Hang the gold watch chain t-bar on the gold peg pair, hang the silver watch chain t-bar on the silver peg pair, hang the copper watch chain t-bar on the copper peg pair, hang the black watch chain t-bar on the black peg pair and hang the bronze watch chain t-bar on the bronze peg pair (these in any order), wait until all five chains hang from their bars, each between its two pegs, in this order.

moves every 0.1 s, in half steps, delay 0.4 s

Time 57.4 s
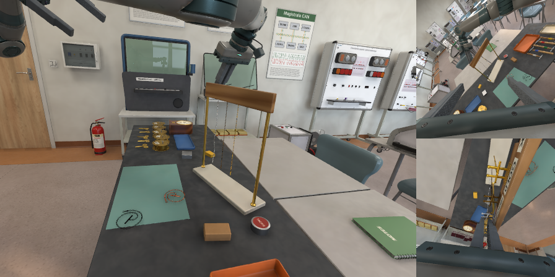C519 R509517449469585543418500443009e497469341 L409474420581559506475543414128e303486458

R498458496
R494436494
R492420490501502498500e499456502
R484414479501504498500
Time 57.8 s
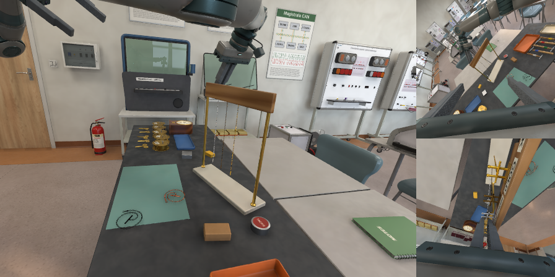C519 R509517449469585543418500443009e497468341 L409474420581559506475543414128e303486458

R476420465501508498500
R462438446498512499500
R450460427498516499503
R437492410497520501500
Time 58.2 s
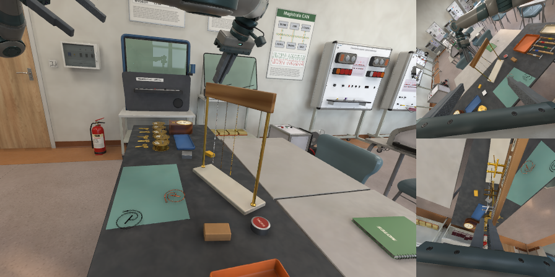C519 R509508449470585544418500443009e497465341 L409474420581559506475543414128e303486458

R429518396497524501505e538510376
R425544391497526501500
R422564392497528501500
R424582396497528501500
